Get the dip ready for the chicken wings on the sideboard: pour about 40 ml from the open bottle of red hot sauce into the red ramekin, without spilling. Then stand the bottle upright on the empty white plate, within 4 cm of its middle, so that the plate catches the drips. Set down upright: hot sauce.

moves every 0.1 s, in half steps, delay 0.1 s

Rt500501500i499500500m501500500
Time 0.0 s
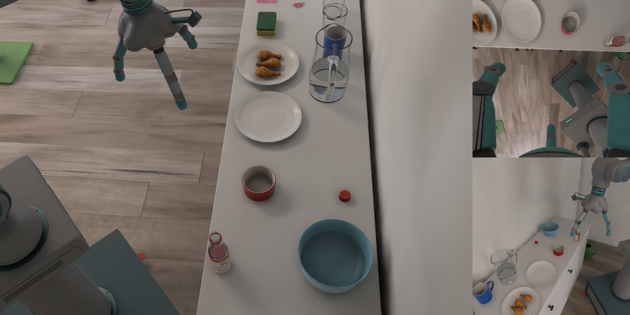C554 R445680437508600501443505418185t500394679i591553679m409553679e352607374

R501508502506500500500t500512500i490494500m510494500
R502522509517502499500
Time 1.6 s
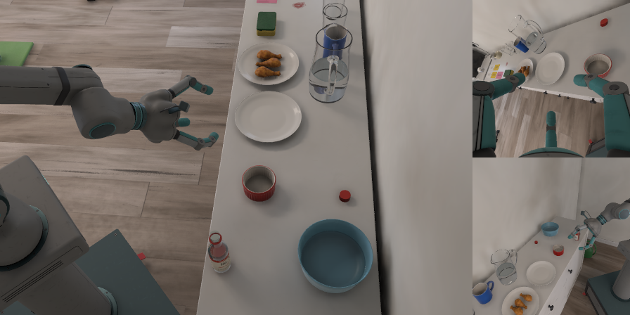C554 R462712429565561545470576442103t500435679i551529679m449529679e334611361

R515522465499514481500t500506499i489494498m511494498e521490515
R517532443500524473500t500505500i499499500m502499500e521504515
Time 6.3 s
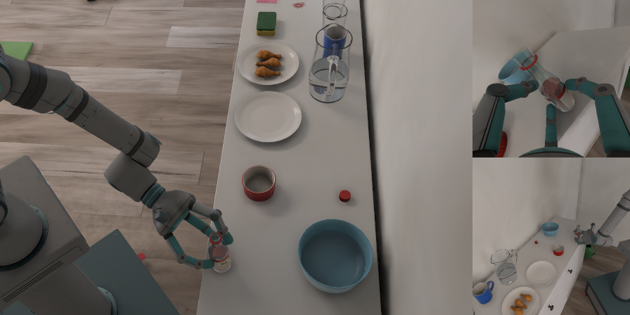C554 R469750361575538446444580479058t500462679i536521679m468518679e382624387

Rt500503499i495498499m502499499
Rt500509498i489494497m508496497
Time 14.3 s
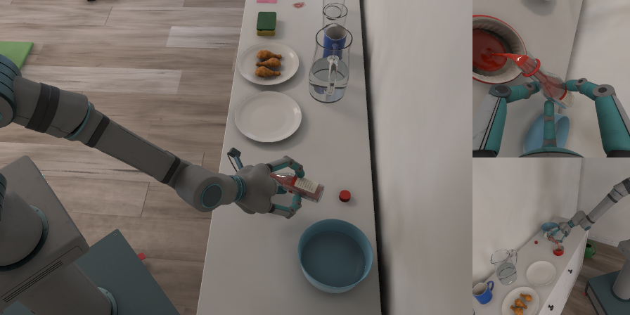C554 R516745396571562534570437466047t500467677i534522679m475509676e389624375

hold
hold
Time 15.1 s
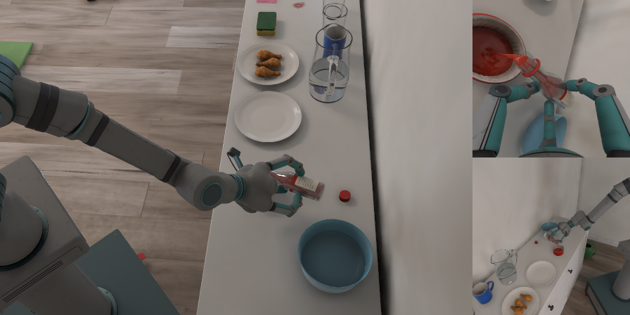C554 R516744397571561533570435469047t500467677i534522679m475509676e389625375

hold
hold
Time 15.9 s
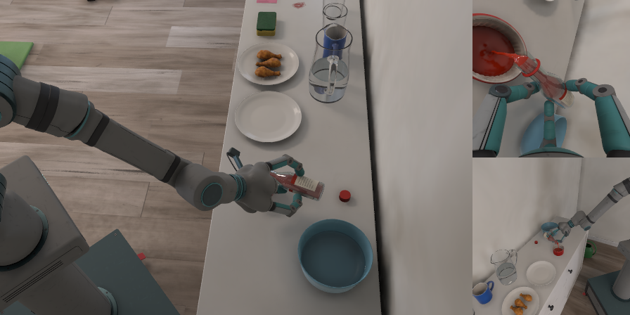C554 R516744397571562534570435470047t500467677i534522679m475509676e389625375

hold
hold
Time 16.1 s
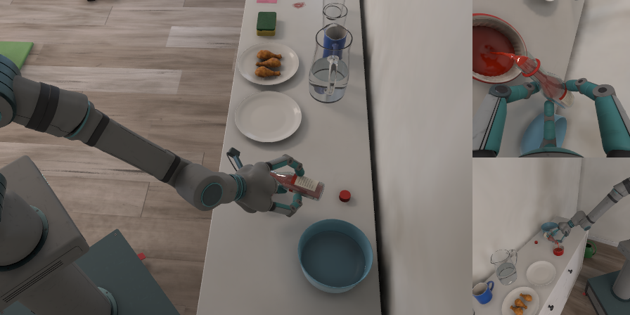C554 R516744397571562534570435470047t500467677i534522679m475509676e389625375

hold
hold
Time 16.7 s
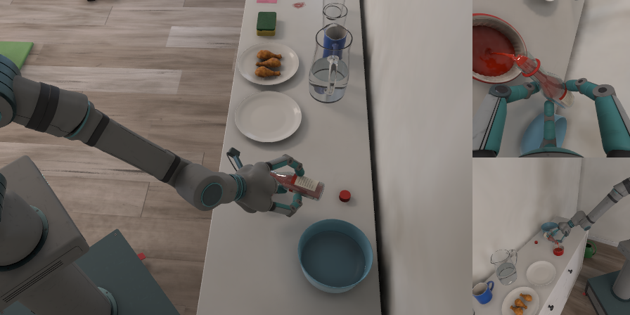C554 R516744397571562534570436469047t500467677i534522679m475509676e389625375

R492506491517514507500
R489508488522518509500
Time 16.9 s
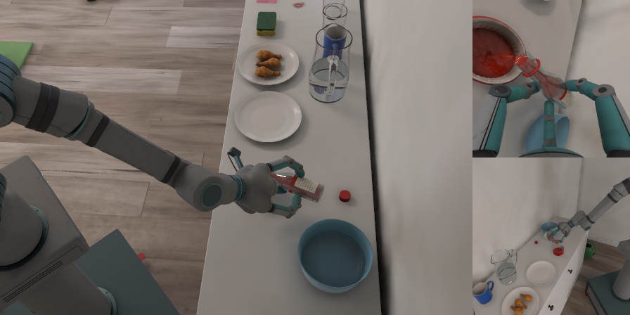C554 R515745396571562533570440461047t500467677i534522679m475509676e389624375

R491508489524520511500
R490506491524520511500
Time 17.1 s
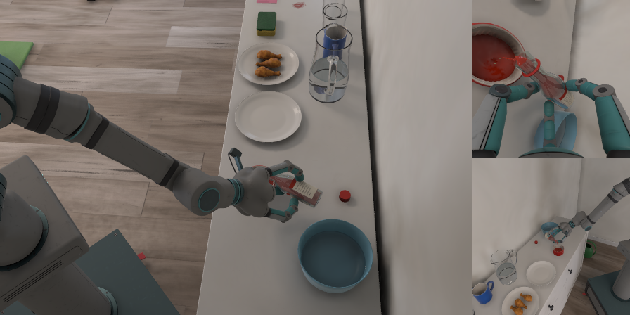C554 R514746394571561534569447450047t500467677i534523679m475509676e389624375

R488506490522520511500
R486506492522520511500
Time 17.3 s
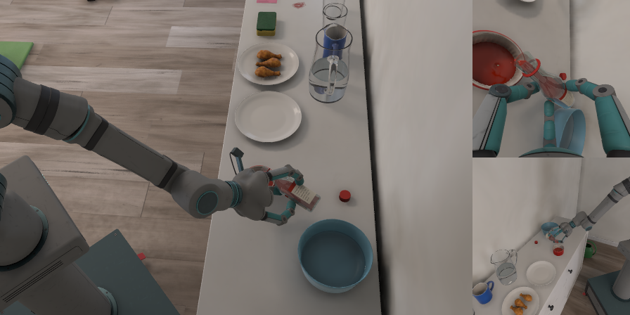C554 R513747393571562533567455441047t500467677i534523679m475509676e389624375

R487504494522518509500
R489500497519516508500i484487493m509501496
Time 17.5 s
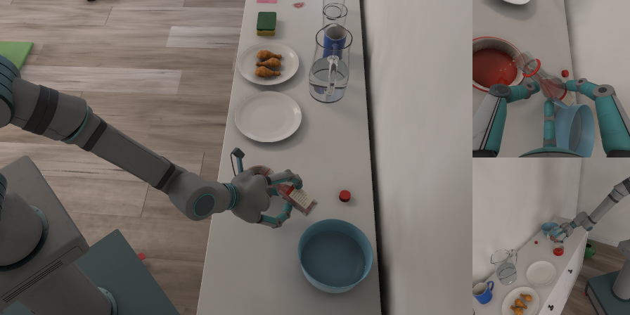C554 R511748393571561534564463432047t500467677i534523679m475509676e389624374

R490498497515512507500
R494498498509506505500
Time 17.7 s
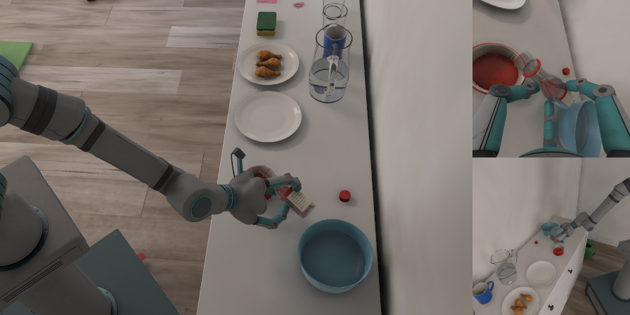C554 R510747392572561534561469427047t500467677i534523679m475509676e388623374

hold
hold
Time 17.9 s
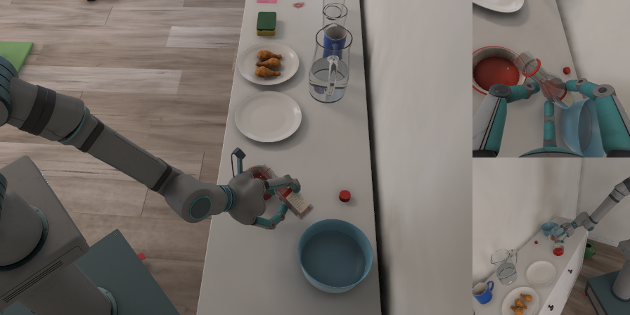C554 R510747392571561534561470426047t500467677i534523679m475509676e388623374

hold
hold
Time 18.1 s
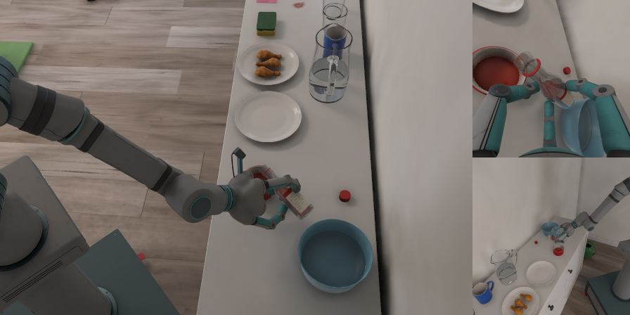C554 R510747392571562534561470426047t500467677i534523679m475509676e388623374

hold
hold
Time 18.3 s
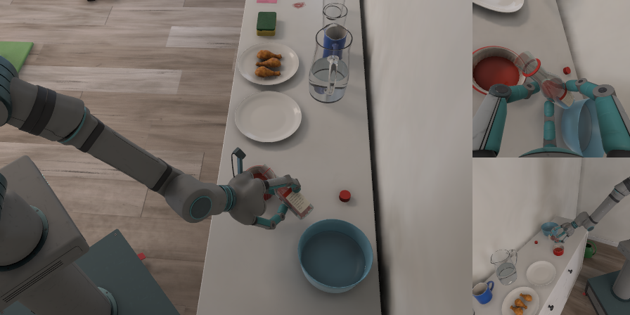C554 R510748392571562534561470426047t500467677i534523679m475509676e388623374

R494496500509510505500
R486496498520520510500
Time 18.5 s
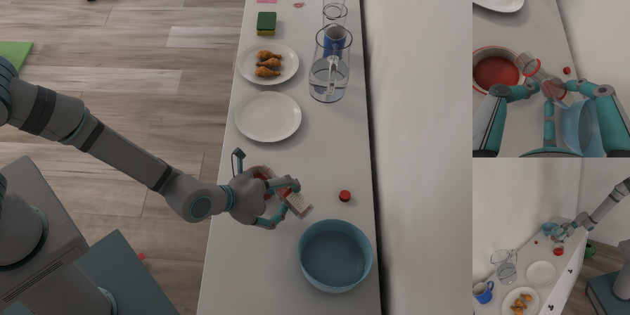C554 R510748392571562534560471425047t500468677i534523679m475509676e388623374

R484492499524520511500
R485488502524520509500
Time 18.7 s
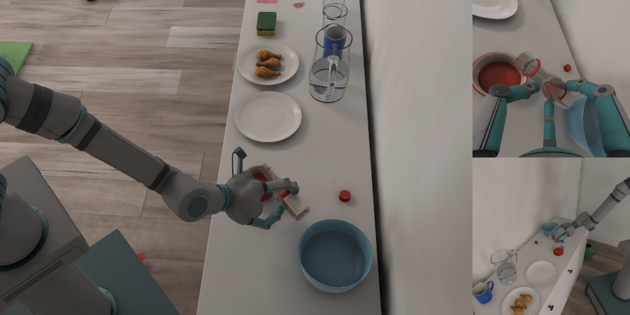C554 R507747392571562533553484417047t500468677i534523679m475509676e387622374

R492474506526520510500
R494466513526520510500
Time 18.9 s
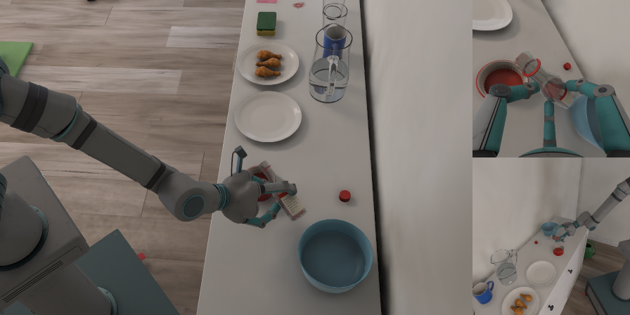C554 R506745392572561534548491413047t500468677i534523679m475509676e386621374

R500462521527520508500
R501464530527518508500
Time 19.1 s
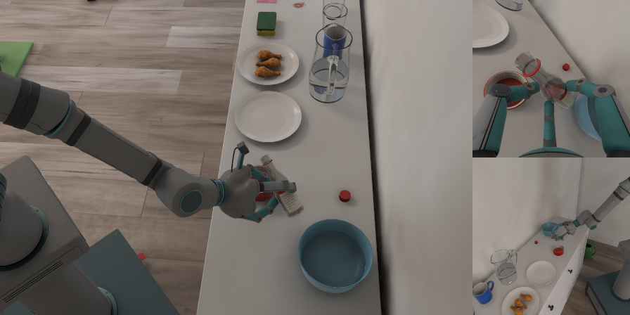C554 R506740395572560535540505408047t500468677i534523679m475509676e382618374

R503466539525518508500
R503470545525520508500
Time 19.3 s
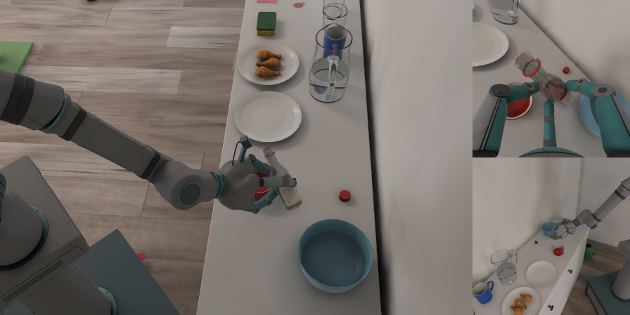C554 R506737398573559535535513407047t500468677i534523679m475509676e381618375

R501474551527520508500
R502474557527518506500
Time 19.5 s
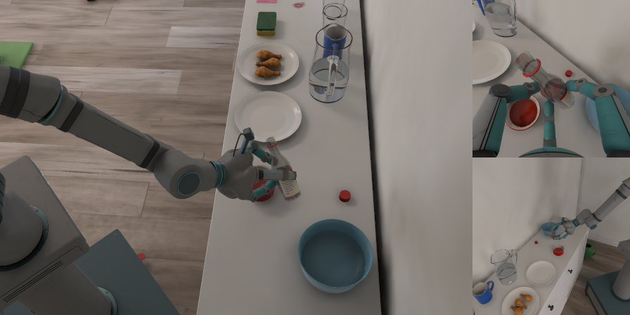C554 R507734405574557536524526407047t500468677i534523679m475509676e379617377

R502476561527518508500
R501478565527520508500
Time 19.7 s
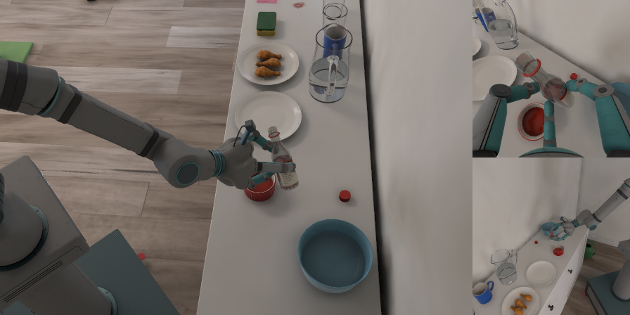C554 R507731412575556536517537409047t500468677i534523679m475509676e378616379

R501482571525520508500
R500486575525518508500
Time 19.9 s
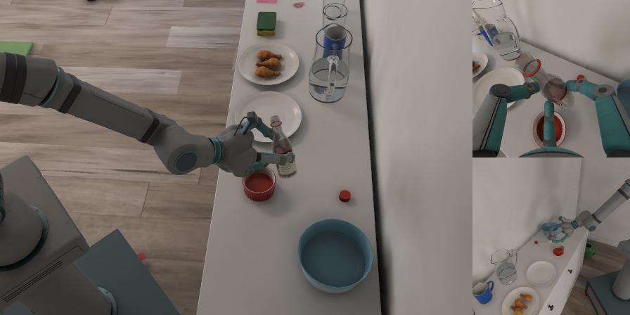C554 R507730417576555536510544411047t500468677i534523679m475509676e377616380

R497488580527518508500i485485493m509502497
R495490586527520508500
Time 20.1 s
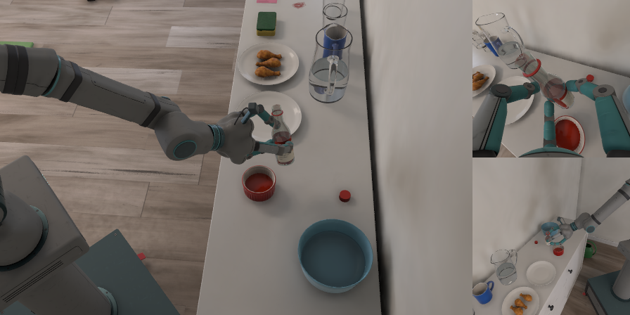C554 R507728426577553536502553415047t500468677i534523679m475509676e377617383

R493494592525520508500
R492500596524518509500
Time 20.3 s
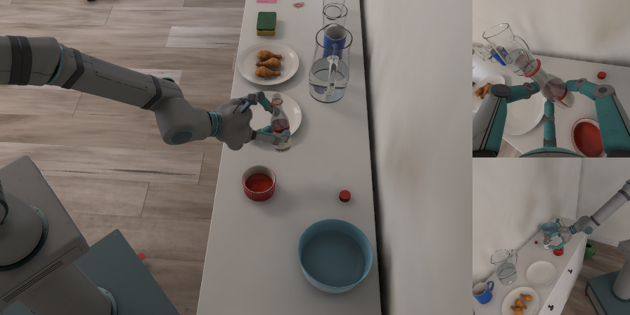C554 R507727439579551535493563423047t500468677i534523679m475509676e379617389

R490508595524516509500
R488512595521514506500
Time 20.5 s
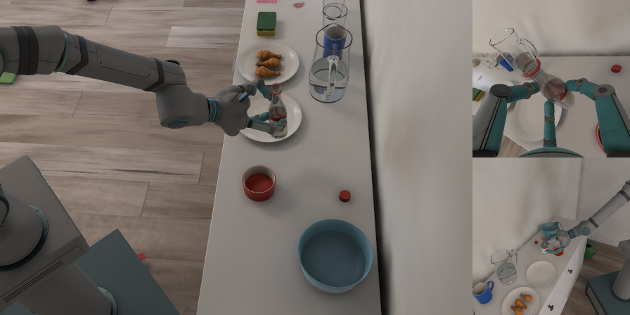C554 R506728447579551534487568428047t500468677i534523679m475509676e380618391

R487524592515510505500
R487532584511508503500
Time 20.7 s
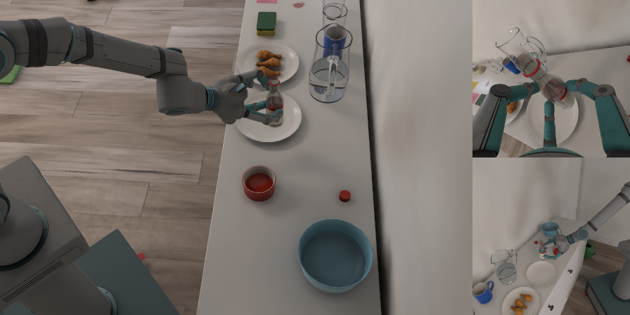C554 R505730458580550534482573434047t500468677i534523679m475509676e382619396

R488542567508504502500
R489546549
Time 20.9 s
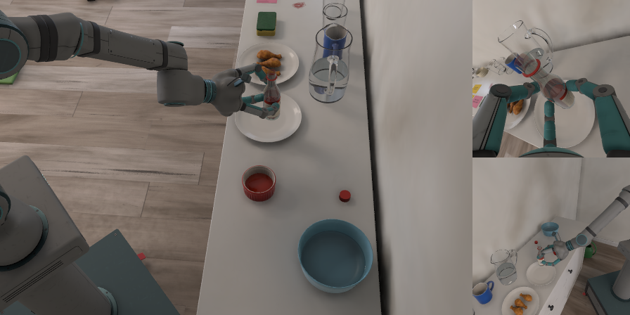C554 R503734467580550533479575438047t500468677i534523679m475510676e384622401

R493548529
R496540513
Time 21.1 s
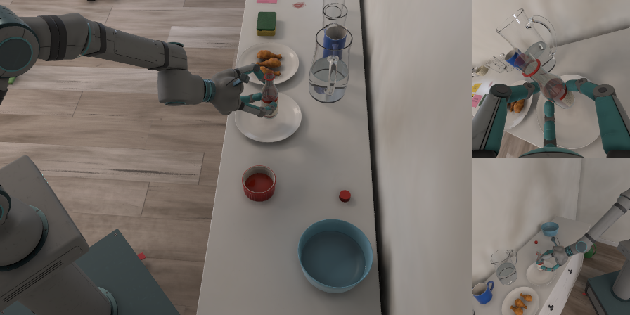C554 R502740471580550533479576438047t500468677i534523679m475510676e386626406

R499522504
R500504500
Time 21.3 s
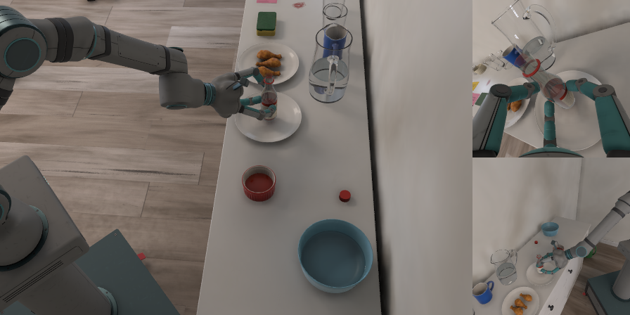C554 R502744472580550534479575438047t500468677i534523679m475510676e388629409

hold
hold
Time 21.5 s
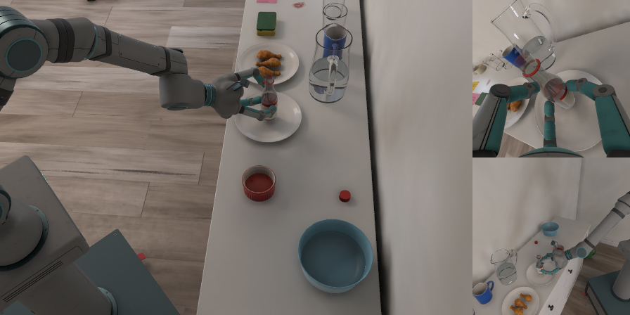C554 R502744472580550534479576438047t500468677i534523679m475510676e388629409

hold
Ri484486492
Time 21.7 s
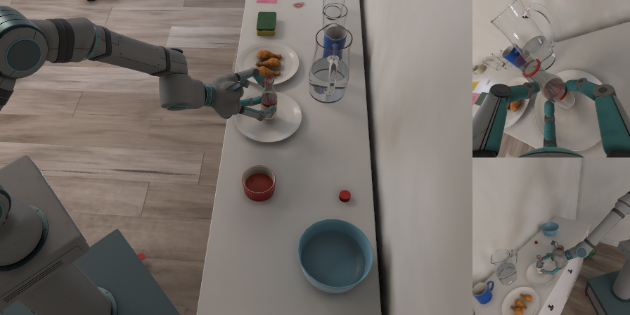C554 R502744472580550534479576438047t500468677i534523679m475510676e388629409

hold
R501498498
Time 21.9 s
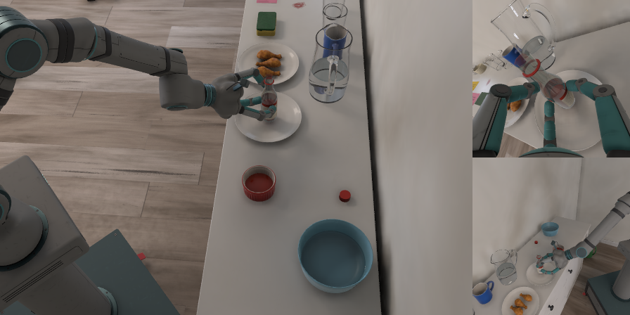C554 R502744472580550534479576438047t500468677i534523679m475510676e388629409

hold
hold
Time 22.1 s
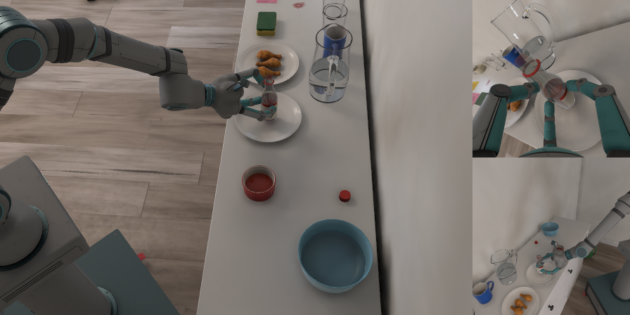C554 R502744472580550534479576438047t500468677i534523679m475510676e388629409

hold
R499500502
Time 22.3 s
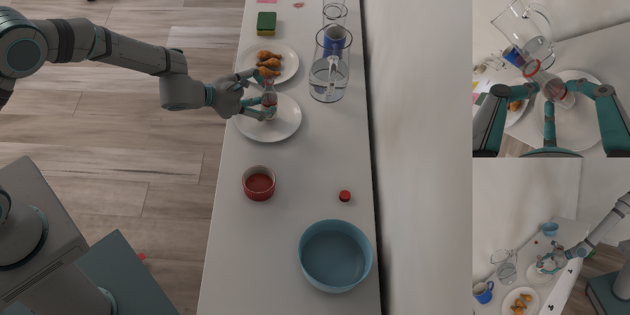C554 R502744472580550534479576438047t500468677i534523679m475510676e388629409

R499504502502500501500
R498508501504502501500
